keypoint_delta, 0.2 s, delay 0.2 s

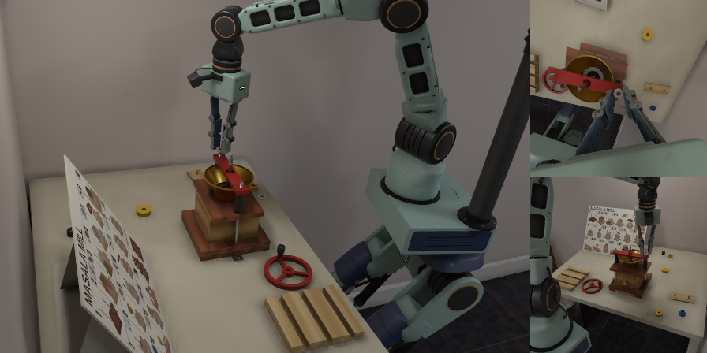R -42 566 1128, 0 100 0, -79 0 61, 20. Camera 783, 6 50 87, 99 -11 0

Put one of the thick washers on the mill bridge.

R500509500492500507508500494
